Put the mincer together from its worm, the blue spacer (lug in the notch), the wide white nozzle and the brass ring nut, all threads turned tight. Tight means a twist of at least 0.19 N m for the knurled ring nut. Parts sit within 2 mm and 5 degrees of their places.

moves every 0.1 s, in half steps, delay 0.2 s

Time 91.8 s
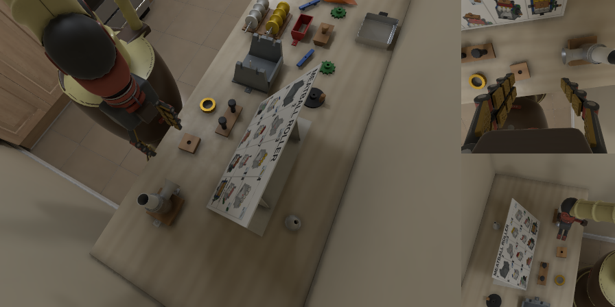C570 R446621309501600497452497412081e390490374

R534498613504418501500
R534500613504418499500
R535506615504418499500
R535518615504420499500
R531544603504422501500
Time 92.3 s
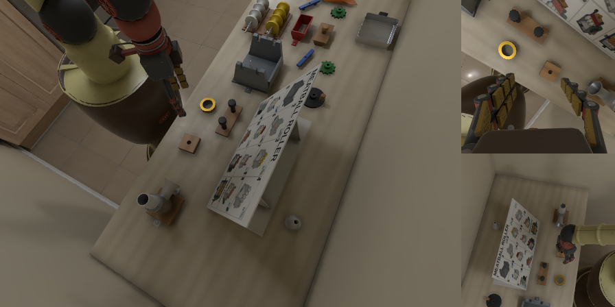C570 R454621335500600498514498401081e385489384

R527572588504426501500
R517600560504430499500
R508614535504438499500
R500614515504448499500
R497602505503460497500
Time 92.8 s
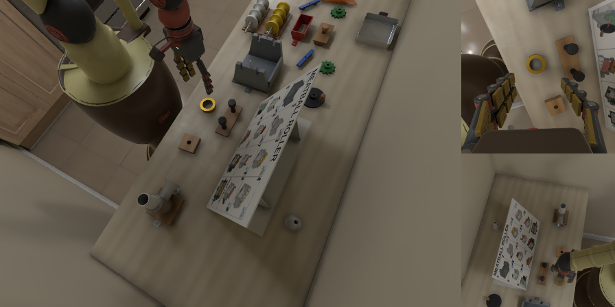C570 R463638360500600499576499435081e393491383

R496578499501476498500
R496554499
R496528499
hold
hold
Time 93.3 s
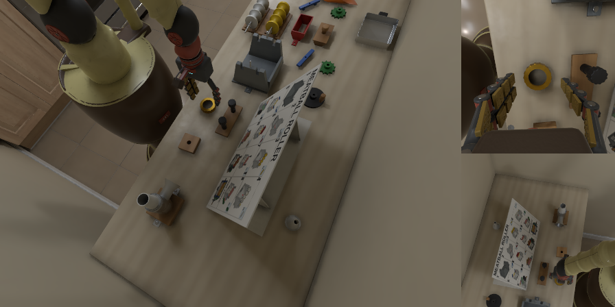C570 R463659361500600500589500455081e411499377

hold
hold
hold
hold
R498498499
R495498497
